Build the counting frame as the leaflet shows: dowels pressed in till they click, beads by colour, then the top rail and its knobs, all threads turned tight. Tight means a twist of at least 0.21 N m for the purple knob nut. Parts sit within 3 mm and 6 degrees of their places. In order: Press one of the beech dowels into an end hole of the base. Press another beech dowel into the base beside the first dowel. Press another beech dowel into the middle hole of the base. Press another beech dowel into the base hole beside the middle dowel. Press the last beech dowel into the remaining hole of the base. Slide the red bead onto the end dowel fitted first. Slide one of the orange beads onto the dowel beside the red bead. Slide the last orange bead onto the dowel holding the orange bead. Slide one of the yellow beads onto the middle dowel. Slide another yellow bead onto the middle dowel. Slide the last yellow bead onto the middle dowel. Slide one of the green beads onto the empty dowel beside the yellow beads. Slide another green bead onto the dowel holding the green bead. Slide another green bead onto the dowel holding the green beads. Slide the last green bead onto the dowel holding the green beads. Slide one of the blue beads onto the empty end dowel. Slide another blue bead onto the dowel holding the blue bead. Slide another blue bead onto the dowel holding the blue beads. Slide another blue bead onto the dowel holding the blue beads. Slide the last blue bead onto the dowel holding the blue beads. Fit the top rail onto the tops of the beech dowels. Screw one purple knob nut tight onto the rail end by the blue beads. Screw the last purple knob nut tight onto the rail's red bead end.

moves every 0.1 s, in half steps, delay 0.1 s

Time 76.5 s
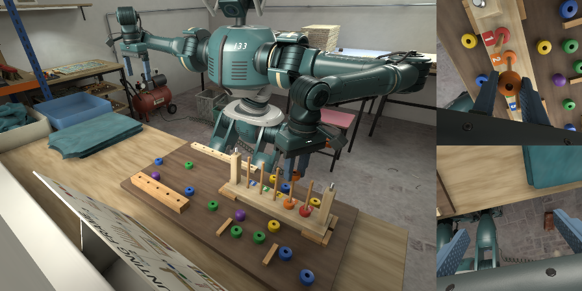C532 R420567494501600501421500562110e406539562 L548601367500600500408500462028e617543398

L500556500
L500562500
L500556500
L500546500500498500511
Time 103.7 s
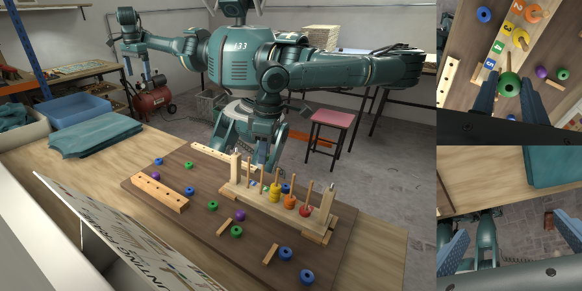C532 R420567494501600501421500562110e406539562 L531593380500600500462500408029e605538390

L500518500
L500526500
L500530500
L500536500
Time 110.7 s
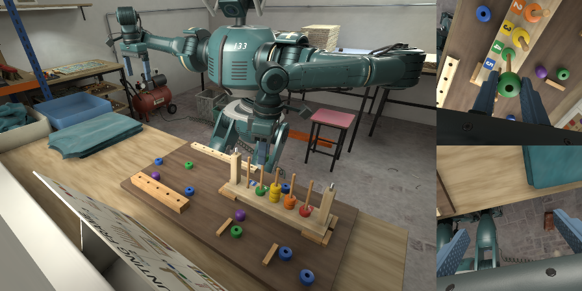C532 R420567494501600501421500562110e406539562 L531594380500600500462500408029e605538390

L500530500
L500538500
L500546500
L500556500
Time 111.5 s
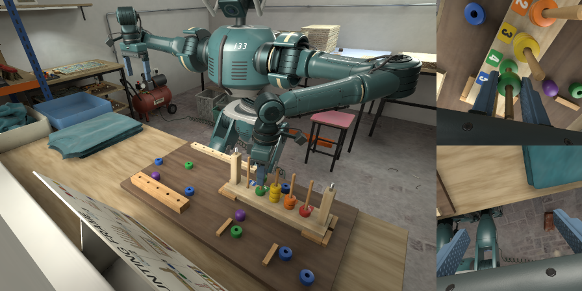C532 R420567494501600501421500562110e406539562 L531614380500600500462500408029e603543388

L500508500500500500500
hold
hold
hold
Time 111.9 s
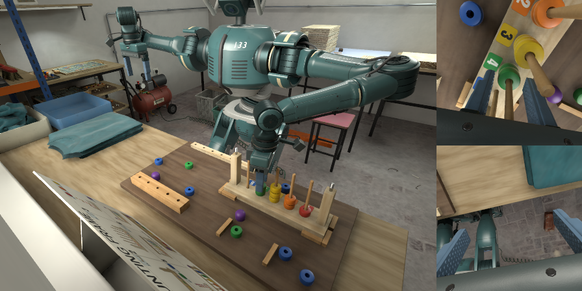C532 R420567494501600501421500562110e406539562 L531617380501600500462500408039e603543388

L500478500500500500507
L500452500
L500420500
L499398496500502500500
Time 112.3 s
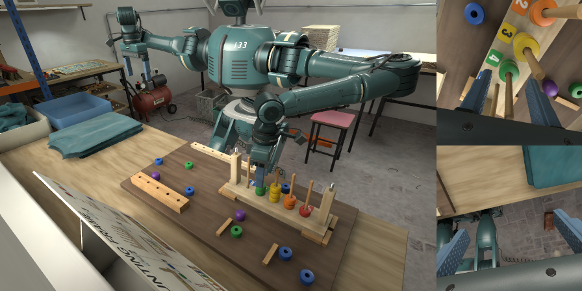C532 R420567494501600501421500562110e406539562 L531607380501600500462500408046e605541389

L495396489500506500500
L489416480500510498500
L480458468500516498500e472478488
L470500456500520500500e467482486
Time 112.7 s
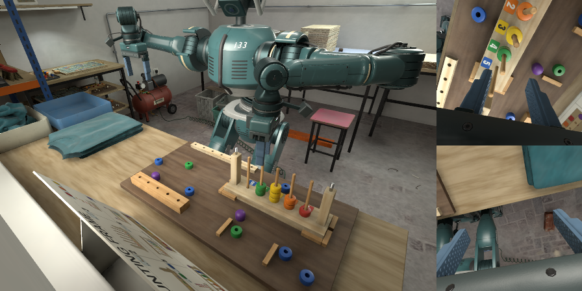C532 R420567494501600501421500562110e406539562 L529590376501600500455500411046e602536388

L463544445500526500500
L459574438500530500500
L459590434500532500500
L458592432500532500500
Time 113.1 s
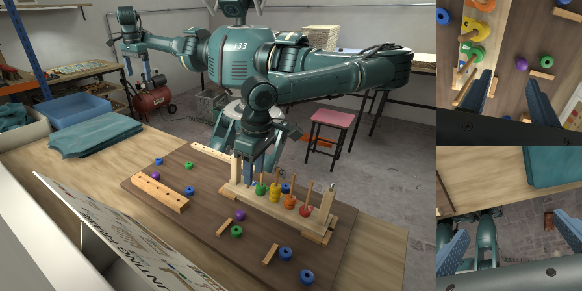C532 R420567494501600501421500562110e406539562 L522600365501600500440501420046e595536385

L459590434500532500500
L460584440499530502500
L470566454499522502500
L482544470498514500500
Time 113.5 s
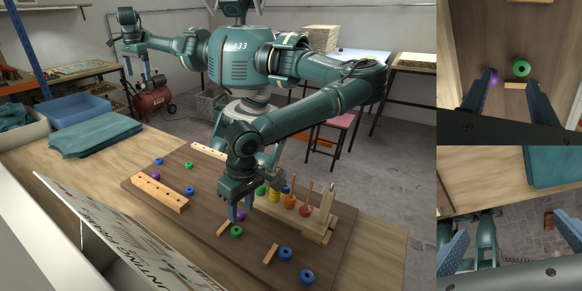C532 R420567494501600501421500562110e406539562 L513620351501600500423501436046e579544379

L490522484498508500500
hold
L500500500
hold
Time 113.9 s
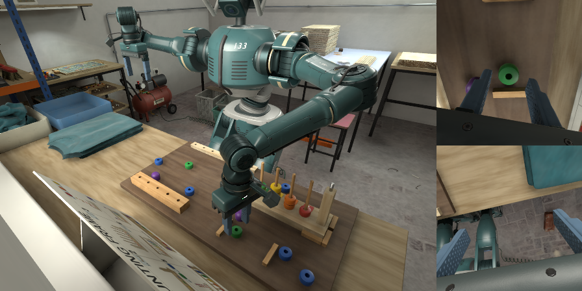C532 R420567494501600501421500562110e406539562 L512622349501600499421501439046e577545379

L500502500
L500514500
L500528502
L500532502
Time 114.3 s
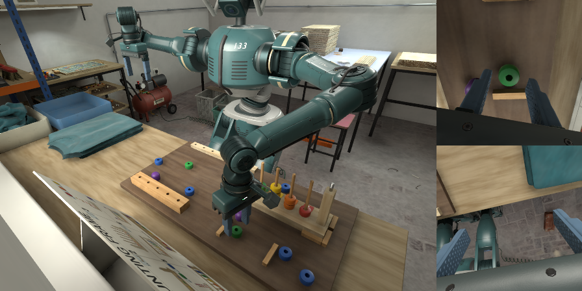C532 R420567494501600501421500562110e406539562 L512625349501600499421500439046e576547379

L500528502500500500491
L500520500
L500510500
L500504500
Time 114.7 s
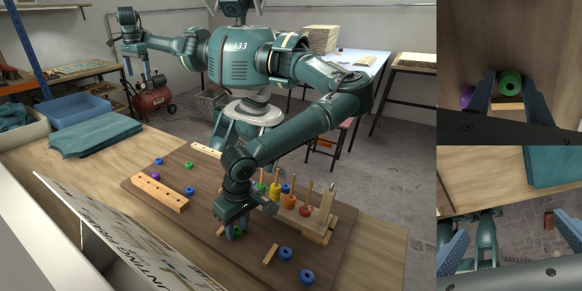C532 R420567494501600501421500562110e406539562 L512630349501600499421500439037e576548379

hold
L500500500500500500488
hold
hold
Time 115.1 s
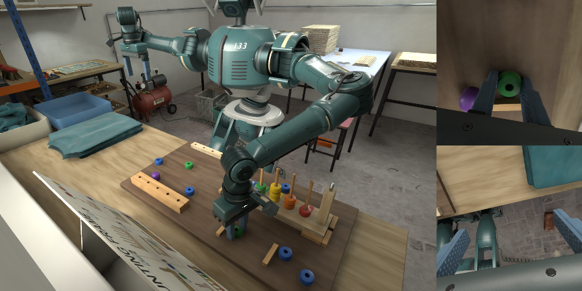C532 R420567494501600501421500562110e406539562 L512630350501600499421500439029e576549379

hold
L500500500500500500495
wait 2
L500480500e504486499
L503456503e509472502
L510428516
L520408532
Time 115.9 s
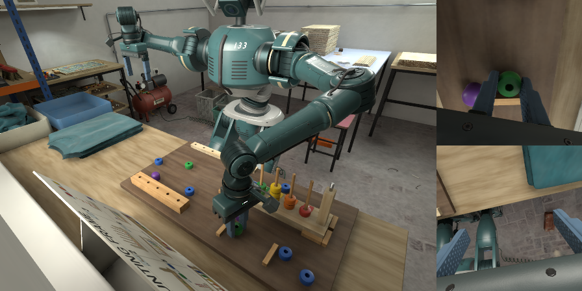C532 R420567494501600501421500562110e406539562 L512625350501600499421500439029e577546379

L534400551
L544404567
L551414580
L553424586
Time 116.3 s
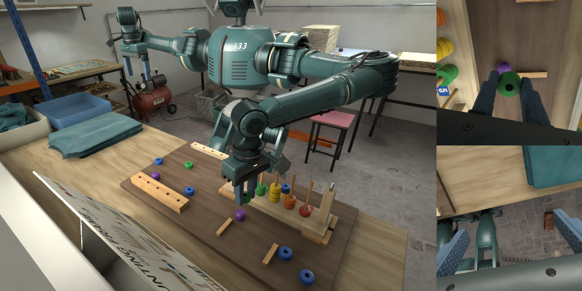C532 R420567494501600501421500562110e406539562 L519603362500600499421499439029e593537384

L552440582
L545458571
L531486550
L518510529
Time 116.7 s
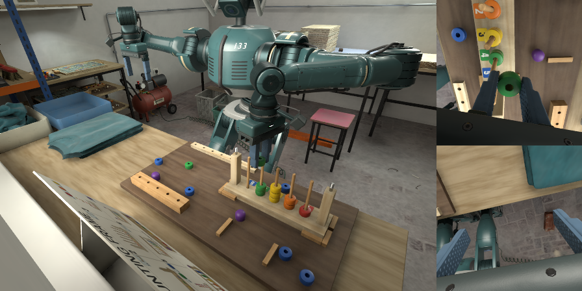C532 R420567494501600501421500562110e406539562 L529592378500600499421500439029e604538389

L507514511
L501506504
hold
hold
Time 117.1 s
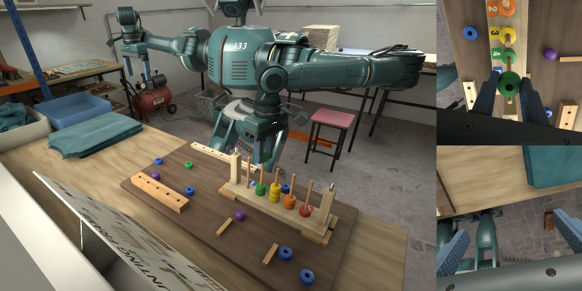C532 R420567494501600501421500562110e406539562 L531594380501600500421500439029e605538390

L500508500
L500516500
L500524500
L500528500e500500500
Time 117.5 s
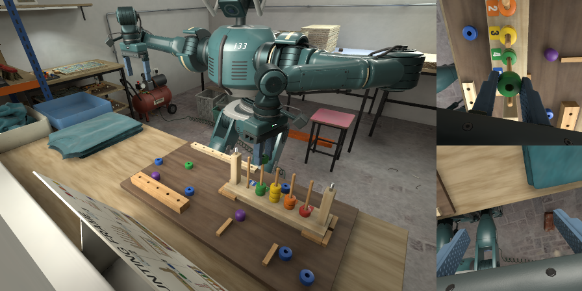C532 R420567494501600501421500562110e406539562 L531597381501600500421500439029e605539389

L500534500
L500540500
L500552500
L500558500
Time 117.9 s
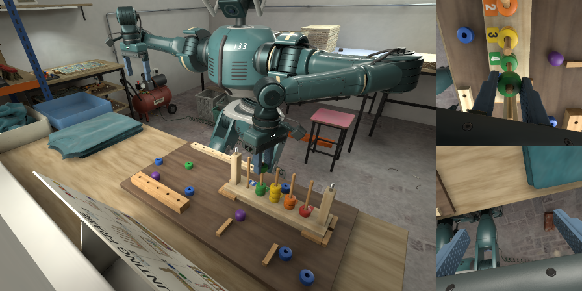C532 R420567494501600501421500562110e406539562 L531606381501600500421501439029e604541389

L500556500
L502544500500500502511
L502524500
hold
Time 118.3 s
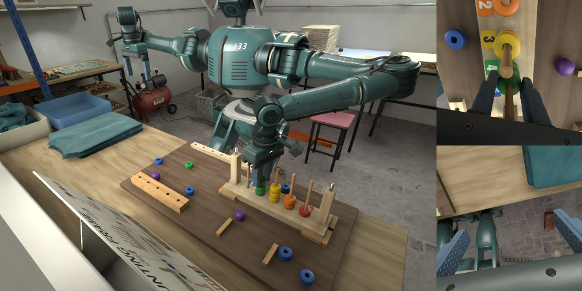C532 R420567494501600501421500562110e406539562 L531615381500600500421500439039e604543389

L500500500
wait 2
L498482500500500500506
L497460503
L488434509
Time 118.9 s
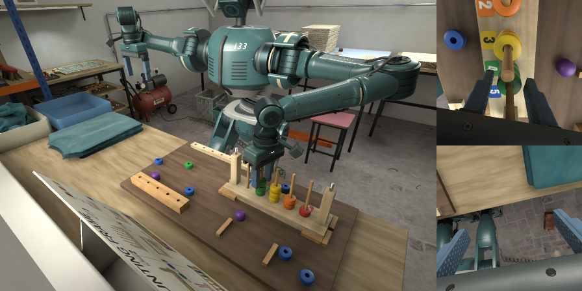C532 R420567494501600501421500562110e406539562 L531614381500600500421500439045e604543389

L476422519e484468494
L455428532500500498500
L437446545
L420472558
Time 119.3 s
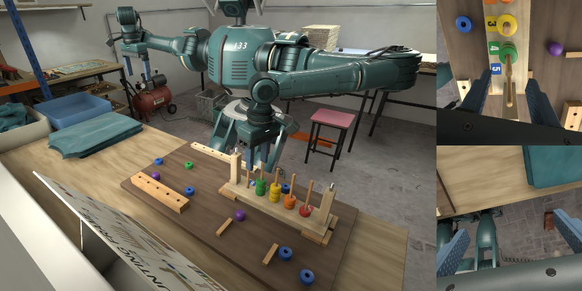C532 R420567494501600501421500562110e406539562 L524597386501600500421500439046e596535385

L408492567
L403510572e382480474
L400522571e376482484
L402532570
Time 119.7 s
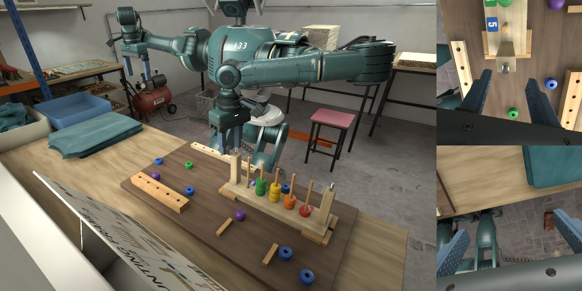C532 R420567494501600501421500562110e406539562 L504596400501600499421500439046e572531380

L404540570
L406548567
L411558562
L425570554
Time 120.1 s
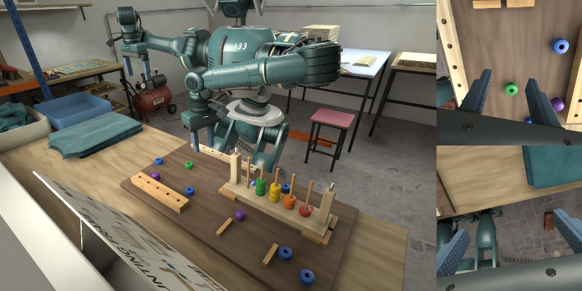C532 R420567494500600501421500562110e406539562 L484606414501600499421500439046e545534382

L442576541
L464566521e454530514
L484548508
L496526501500500502500
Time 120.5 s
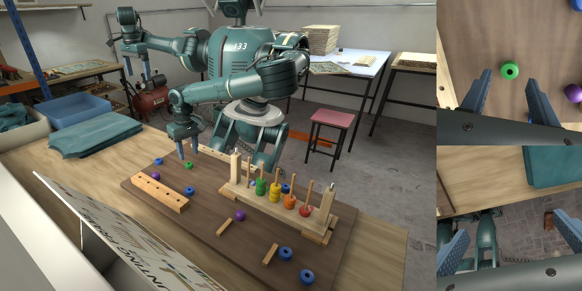C532 R420567494501600501421500562110e406539562 L473620421501600499421500439046e533541385

hold
hold
hold
L500516500
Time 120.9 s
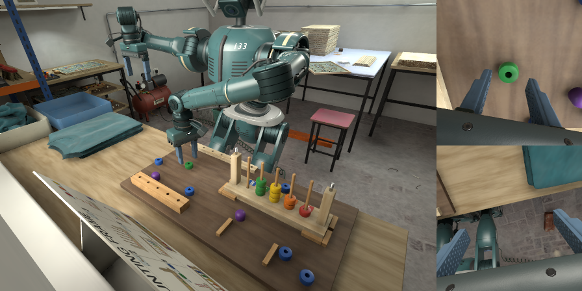C532 R420567494501600501421500562110e406539562 L473622421500600499421500439046e533542385

L500530500
L502536500
L500530500500500500491
L500520500
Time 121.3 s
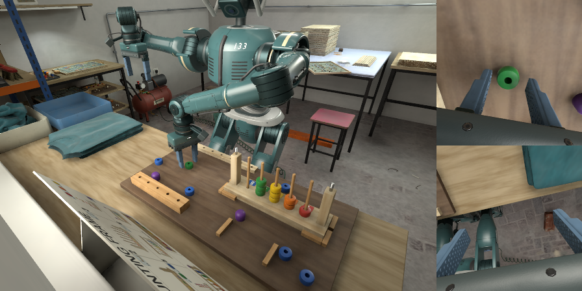C532 R420567494501600501421500562110e406539562 L473628421500600499421500439046e532546385

L500510500
hold
hold
L500500500500500500488
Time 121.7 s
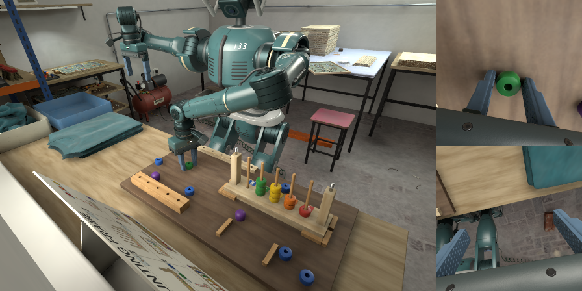C532 R420567494501600501421500562110e406539562 L473630421500600499421500439037e532547385

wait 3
L500500500500500500495
hold
hold
L502480500
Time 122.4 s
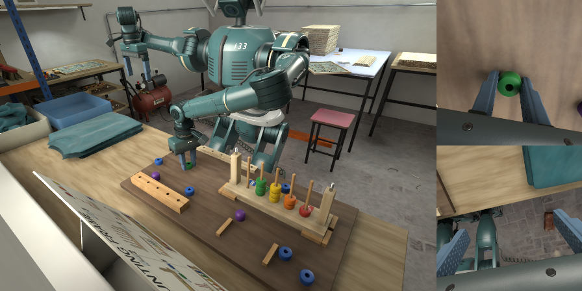C532 R420567494501600501421500562110e406539562 L473630421500600499421500439029e532547385

L503458497
L516432490
L531414478
L550408462
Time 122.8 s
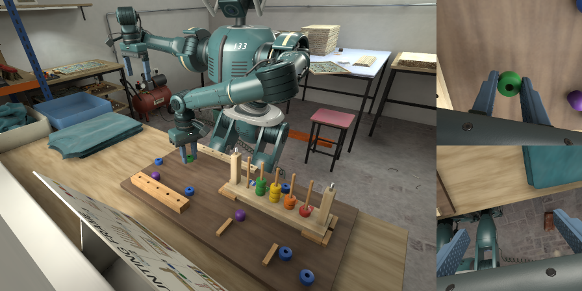C532 R420567494501600501421500562110e406539562 L475619420500600499421500439029e535542384

L566412452
L578422443e608456485
L585432437
L589442434
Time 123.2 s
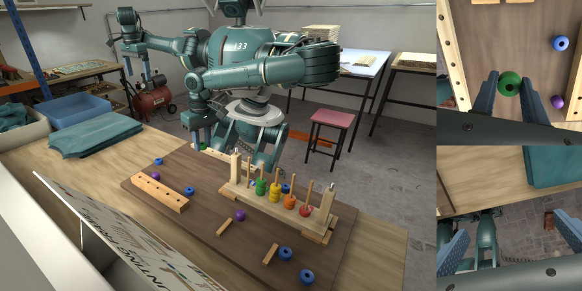C532 R420567494501600501421500562110e406539562 L492599408500600500421500439029e561530380

L592448433
L594452433
L596456432e617502524
L595466428
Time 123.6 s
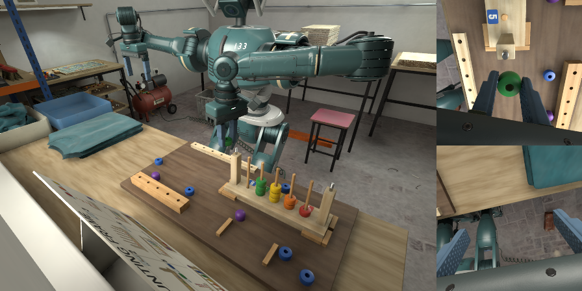C532 R420567494501600501421500562110e406539562 L509590396500600500421500439029e580530381

L594478431
L578504441
L559526456
L534540473
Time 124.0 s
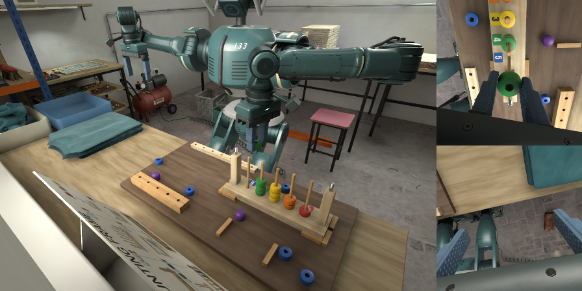C532 R420567494501600501421500562110e406539562 L527587383500600501421500439029e601534388

L515538488
L505524495
hold
L500502500
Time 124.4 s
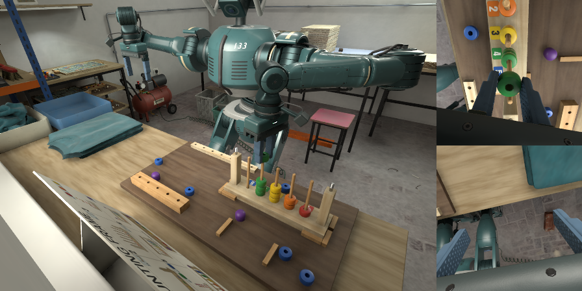C532 R420567494501600501421500562110e406539562 L531594380500600500421500439029e605538390

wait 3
L498508500
L498516500
L500524500
L500532500
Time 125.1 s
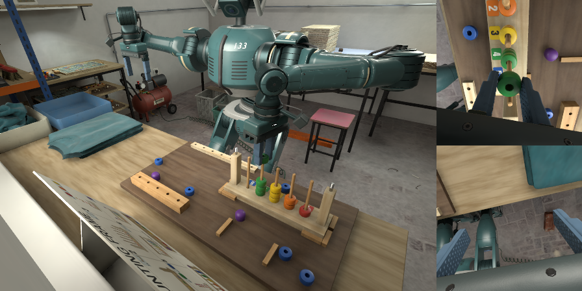C532 R420567494501600501421500562110e406539562 L531596380501600500421501439029e605539390

L500544500
L500552500
L502552500e500508498
L502544500498500500510e498504499
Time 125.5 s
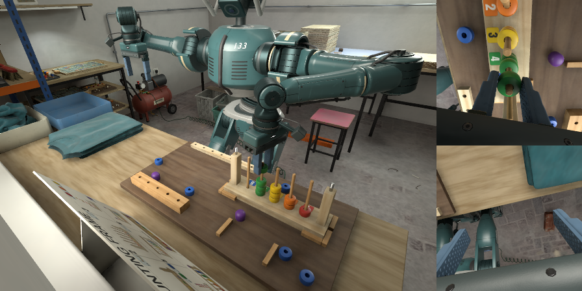C532 R420567494501600501421500562110e406539562 L531606381501600500421501439029e604541389

L500526500
hold
hold
hold
